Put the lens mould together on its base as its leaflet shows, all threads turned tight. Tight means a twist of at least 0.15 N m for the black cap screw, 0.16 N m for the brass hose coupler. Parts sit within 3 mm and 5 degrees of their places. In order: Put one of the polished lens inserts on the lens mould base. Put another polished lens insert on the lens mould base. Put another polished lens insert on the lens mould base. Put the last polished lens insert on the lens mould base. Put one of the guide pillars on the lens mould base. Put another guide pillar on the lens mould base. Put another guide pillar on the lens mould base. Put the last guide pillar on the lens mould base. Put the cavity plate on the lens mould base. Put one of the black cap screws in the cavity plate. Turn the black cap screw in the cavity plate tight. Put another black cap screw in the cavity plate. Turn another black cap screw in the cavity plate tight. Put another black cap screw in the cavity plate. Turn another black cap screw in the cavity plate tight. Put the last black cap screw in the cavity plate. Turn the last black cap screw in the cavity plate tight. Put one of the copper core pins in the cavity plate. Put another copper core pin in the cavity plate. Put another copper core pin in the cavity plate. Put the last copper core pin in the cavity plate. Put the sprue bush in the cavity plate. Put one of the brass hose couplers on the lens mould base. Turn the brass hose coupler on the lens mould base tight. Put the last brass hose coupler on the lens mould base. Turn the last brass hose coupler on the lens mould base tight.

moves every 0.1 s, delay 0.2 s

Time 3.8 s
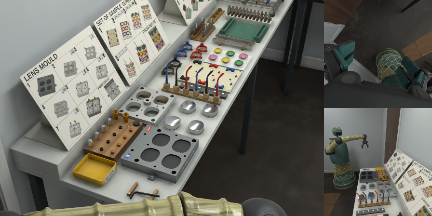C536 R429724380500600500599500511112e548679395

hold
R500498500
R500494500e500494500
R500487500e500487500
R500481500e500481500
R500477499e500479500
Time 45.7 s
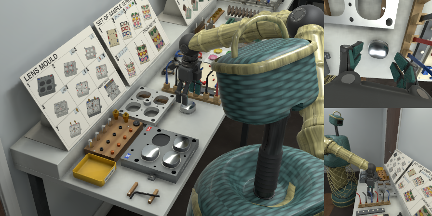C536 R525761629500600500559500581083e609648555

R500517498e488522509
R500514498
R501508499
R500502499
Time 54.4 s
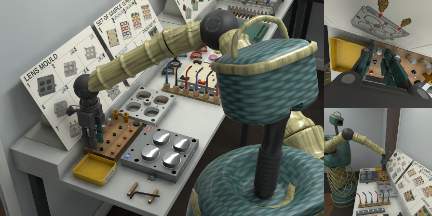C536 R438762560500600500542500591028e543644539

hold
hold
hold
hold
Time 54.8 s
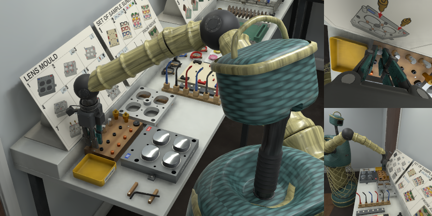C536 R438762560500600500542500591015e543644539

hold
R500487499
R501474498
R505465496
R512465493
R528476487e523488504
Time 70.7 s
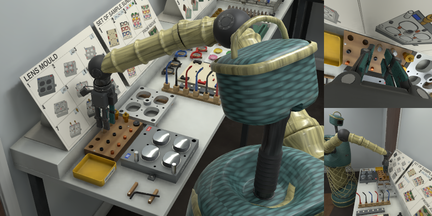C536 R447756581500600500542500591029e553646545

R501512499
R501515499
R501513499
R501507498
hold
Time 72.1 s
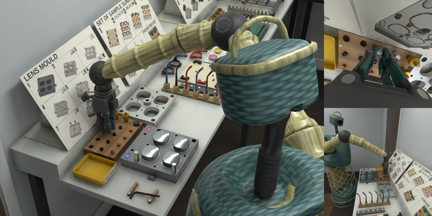C536 R447762581500600500542500591015e552648545

R501476499
R503466498e503497500
R509466497e507495501
R526476495e519491503
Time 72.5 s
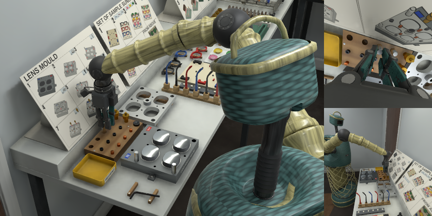C536 R447755581500600500542500591015e553645544

R542489492e531491506
R551496491e536492507
R552499491e537494506
R552500490e537495506
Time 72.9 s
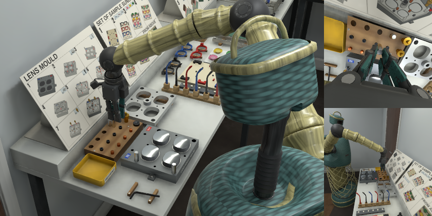C536 R460747578499600500542500591015e564637544

R552500490e536496505
R552499490e536497504
R552500490e537499502
R552500491e537500501
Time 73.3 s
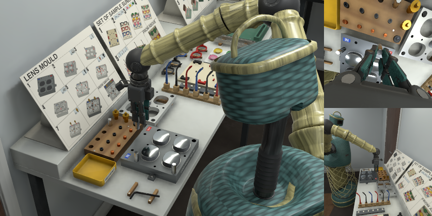C536 R482746575499600500542500591015e584629544

R552500490e537501501
R552500490e538501500
R552500490e538502498
R550500491e537504498
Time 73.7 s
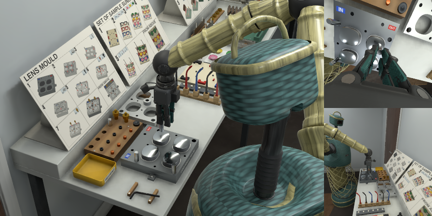C536 R504746571499600500542500591015e604625542

R548501492e535505497
R540503493e527506499
R530506494e517508502
R517512496e502510507
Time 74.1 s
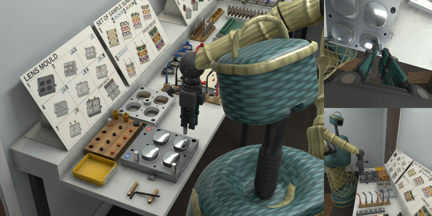C536 R525747567499600500542500591015e624623538

R507516498e491511511
R502512499
hold
hold
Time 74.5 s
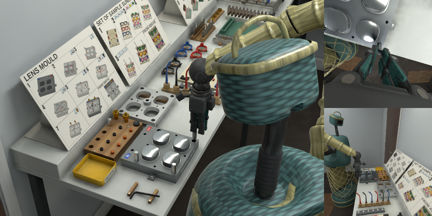C536 R532752566500600500542500591015e630624538

hold
hold
hold
hold
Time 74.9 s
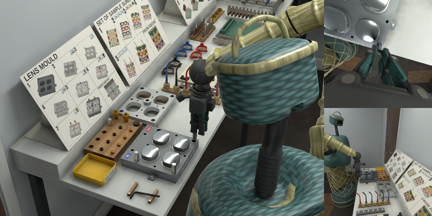C536 R532752566500600500542500591015e629625538

R500502498
R499505498
R499507499
R500506499
hold
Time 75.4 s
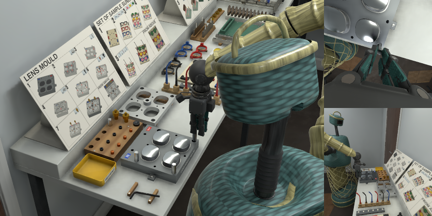C536 R532753566500600500542500591015e629625538

hold
hold
R501505499
R501510499
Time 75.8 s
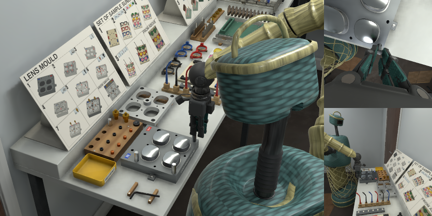C536 R531755566500600500542500591015e628625539

R500511499
R500508499
hold
hold
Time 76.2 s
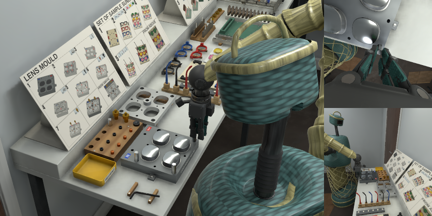C536 R532758566500600500542500591015e626626540

hold
R500501498500500500511
hold
hold
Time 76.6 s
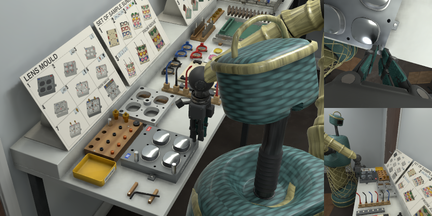C536 R532759566500600500542500591015e626626540

hold
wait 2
R496486501e496505504
R489475503e494501502
R473480507e474503508
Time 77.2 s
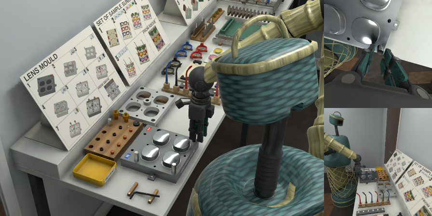C536 R531759566500600500542500591026e626626540

R456492512501500500503e454509516
R447500516500500500503
R448501516500500500500
R449499515
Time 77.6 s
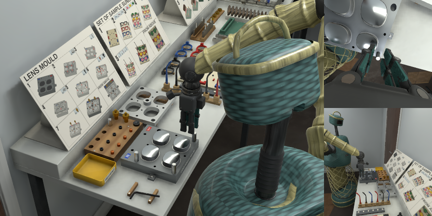C536 R520751570500600500542500591026e619625541

R448498514e447521514
R447499515e449524514
R448500516e448525512
R449499515e448526510
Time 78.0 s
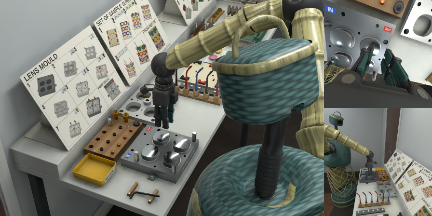C536 R498751577500600500542500591029e598629545

R449499514e448528508
R448499515e447530506
R448500515e447532504
R453502514e449534503
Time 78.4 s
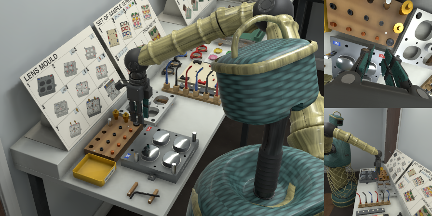C536 R475751584501600499542500591029e579636547

R459504512e454534502
R474511508e466531503
R489516503e479526505
R499512501
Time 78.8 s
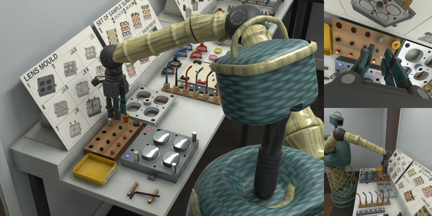C536 R455751590500600499542500591029e560645547

R501505500
hold
hold
hold
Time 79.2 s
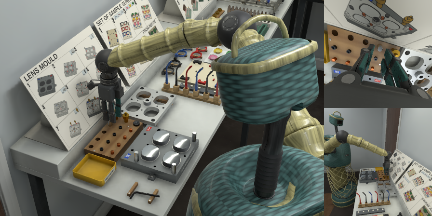C536 R452756591500600500542500591029e557649548

hold
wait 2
R501506499
R502512499500499500500
R501514499
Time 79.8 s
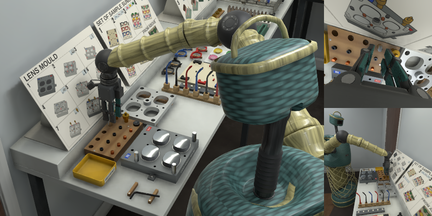C536 R452756591500600500542500591029e557648548

R501512499
R501507498
hold
R500500499
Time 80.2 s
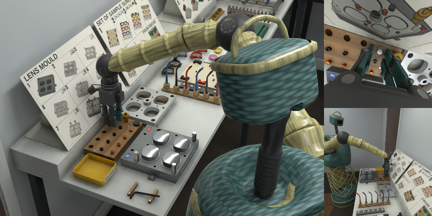C536 R452761591500600500541500591029e556651548

R500500499500500500471
hold
hold
hold
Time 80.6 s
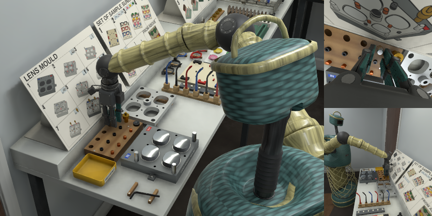C536 R452762591500600500541500591016e556651548

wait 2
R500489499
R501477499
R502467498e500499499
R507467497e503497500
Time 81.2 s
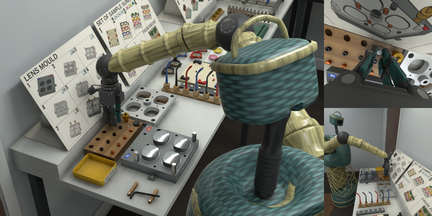C536 R452760591500600500541500591015e556650548

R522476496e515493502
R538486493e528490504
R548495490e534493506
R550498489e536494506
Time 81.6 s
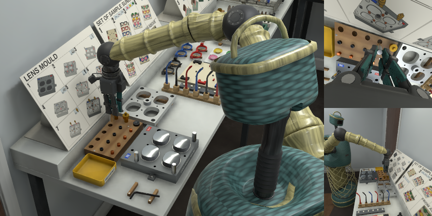C536 R456748590500600500541500591016e562642547

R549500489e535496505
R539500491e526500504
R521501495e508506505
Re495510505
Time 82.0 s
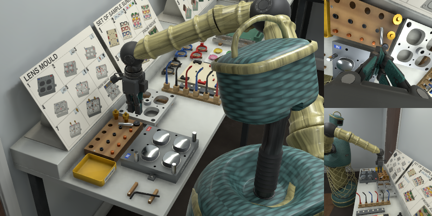C536 R476746586499600501541500591000e581634547

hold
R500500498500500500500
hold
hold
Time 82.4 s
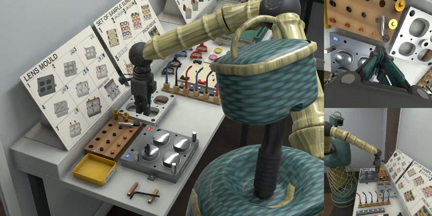C536 R481747585500600500541500591000e585633547

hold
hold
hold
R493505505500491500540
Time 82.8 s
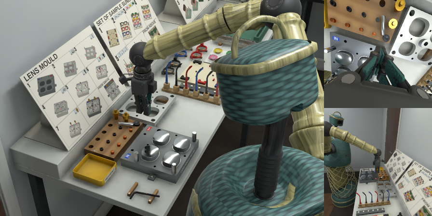C536 R482746585499600500541500591000e586633546

R486511511500482500540
R483514513500479499540
R486514510501481500500
R490513506501488500500
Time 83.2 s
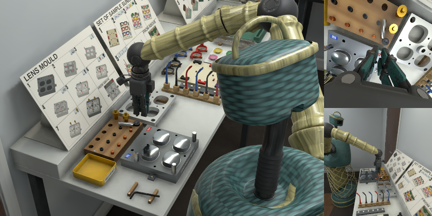C536 R479748587499600500529500596021e583637548

R494513503e485524510
R497509501e489519508
hold
hold
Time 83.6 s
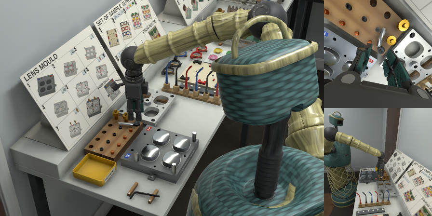C536 R474754591500600500510500599041e578644551

hold
hold
hold
hold
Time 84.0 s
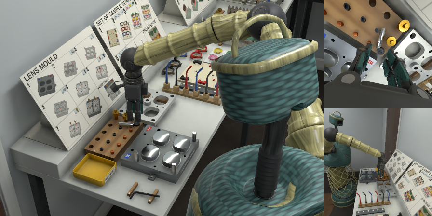C536 R474755591500600500511500599041e578644552

hold
R499501497503500499479
R499502496506501498500
R498501495508501498500
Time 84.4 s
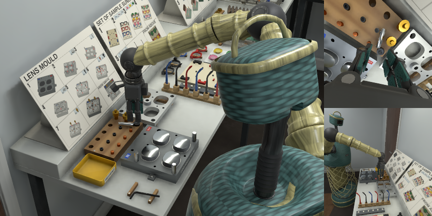C536 R474755591500600501511499599040e578644552

R498501494508501497500
R498502495508501497500
R498502496508501497500
R499501496507500497500
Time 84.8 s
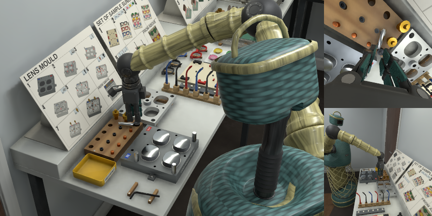C536 R473756589504599511512488599020e573639548

R499501495506500498500
R499500497504501499500
hold
hold
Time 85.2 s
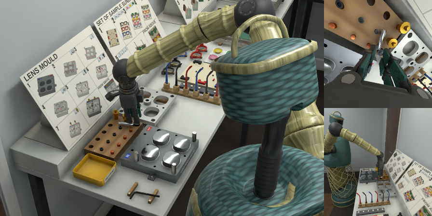C536 R472756588507598521512478597020e567634544

hold
hold
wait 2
R501507500
R502513501
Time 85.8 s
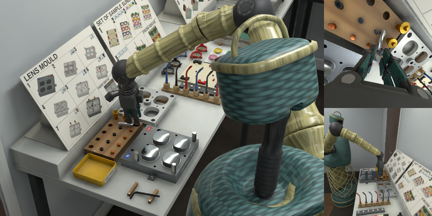C536 R472756588508597521513478597020e566634543

R502515502
R502513502e492520509
R502510501e493519508
R501507500e493517507
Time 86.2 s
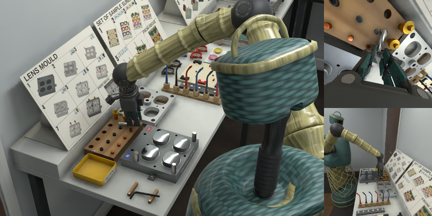C536 R472761589508597521513478597020e565636544

Re493515506
R500501499
hold
R501500499
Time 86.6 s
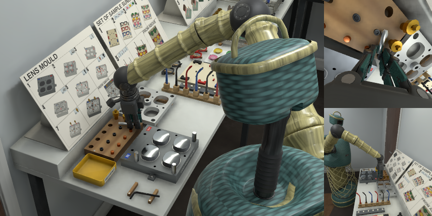C536 R473764590508597521513478597020e565638545

R501500499501500500480
R501500498
hold
R500501498
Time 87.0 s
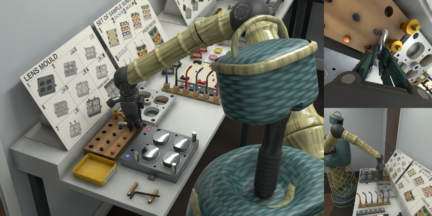C536 R473764590508597522513477597015e565638545

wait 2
R500497498
R500492498
R502488498499500500500
R504488498497500500500
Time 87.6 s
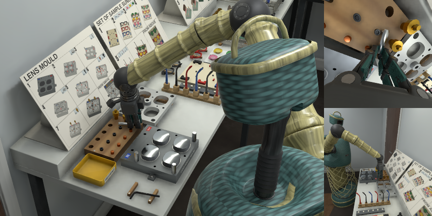C536 R473763589508597522513477597014e565637544

R508491498495500501500
R511495498494500501500
R512497498493500501500
R511497498494500501500e512520514
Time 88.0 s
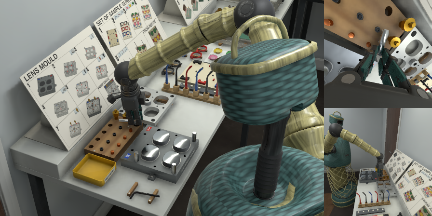C536 R474759589508598518513481597014e569636545

R506498499e505517511
R503500499499500500500e496514507
hold
hold
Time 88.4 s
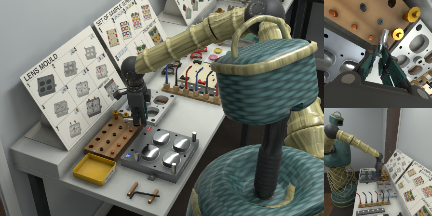C536 R478758589506599510513489599014e576638548

hold
hold
R513500499495492501500
R526499499491483501500
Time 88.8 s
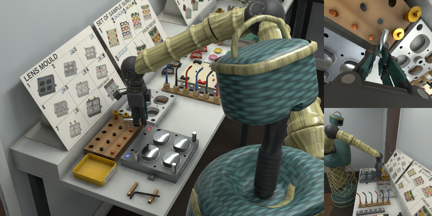C536 R478758589507599510513489599014e575638548

R534500505492476500500
R533500510495470499500e528524515
R531501514498466499500e527524514
R532501518500464499500e526523512
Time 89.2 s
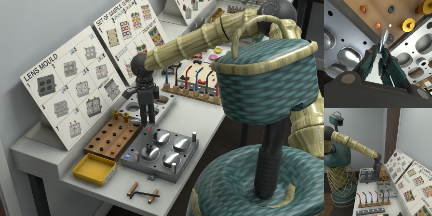C536 R487758589505600502491498600014e587641552

R533501520500463500500e526522510
R533502520500462500500e526522509
R530503518500462500500e524523508
R526505515500465500500e519524508
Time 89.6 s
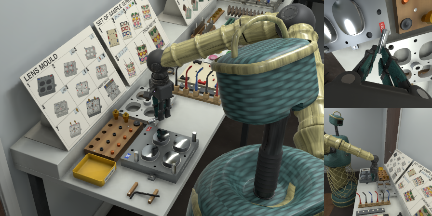C536 R501758597505600503441500581014e602647555

R519513510500476500500
R512521506500489500500
R505524502500496500500
R502521500
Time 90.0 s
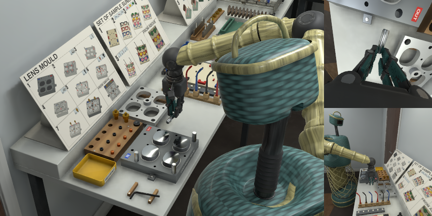C536 R512761604502600504410500544014e615654557

R501516499
R500510499
R500505499
hold
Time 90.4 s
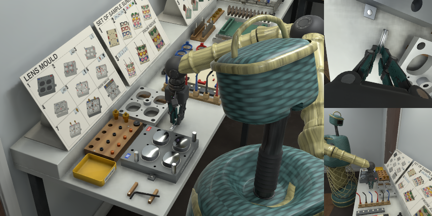C536 R514770605502600504409500541014e614658558

hold
R500501498501500500510
R500501499500500500507
R500500499
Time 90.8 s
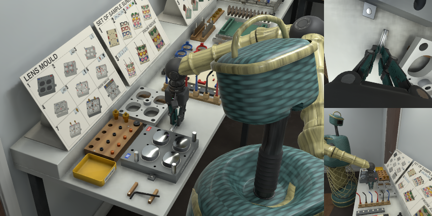C536 R513771605502600504409500541014e613658559

hold
R501500499
R501502499499500501500
R500504500497500502500
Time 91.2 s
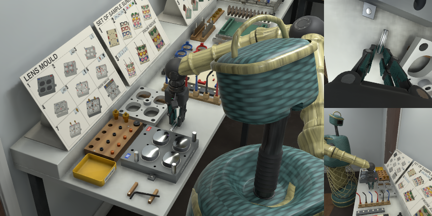C536 R513772605502600504409500541022e613658559

R501504500497500502500
R501503500498500501500e494517506
hold
hold
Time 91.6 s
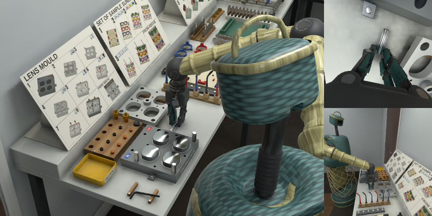C536 R514773606500600501409500541022e615660559

hold
R500500498500500500478
hold
R500500499
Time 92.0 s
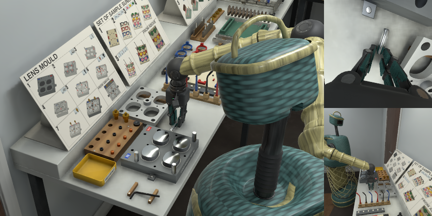C536 R514773606500600500409500541022e615662559

hold
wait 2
R500494498502500499500
R500489497504500498500
R498489495506500497500
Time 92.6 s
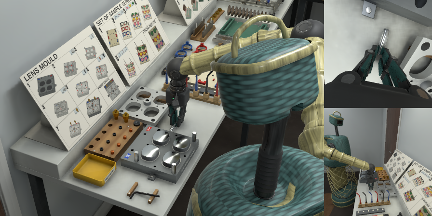C536 R514773606500600500409500541015e615662560

R498492494508500496500
R498494494508500496500
R498494495508500496500
R498494494509500496500
